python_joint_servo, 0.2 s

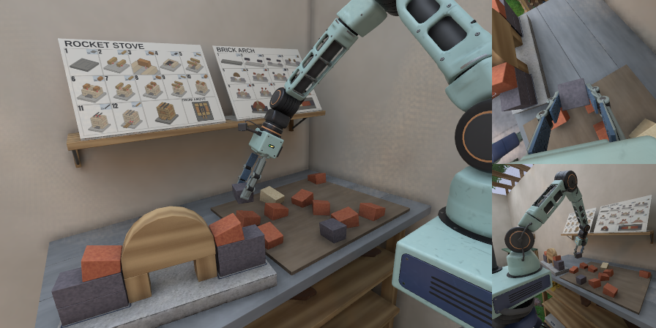R joints 22 37 30 105 18 31 -87, 560 142 937, 17 45 -88, 96 -29 3, 55. Torso joints 367. Base. Camera -68 524 1222, 81 -51 -27, -54 -84 -5
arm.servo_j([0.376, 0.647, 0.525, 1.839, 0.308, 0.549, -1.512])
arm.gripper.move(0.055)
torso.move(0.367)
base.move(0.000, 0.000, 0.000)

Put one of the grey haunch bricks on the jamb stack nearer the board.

arm.servo_j([0.408, 0.533, 0.594, 2.004, 0.347, 0.517, -1.518])
arm.gripper.move(0.046)
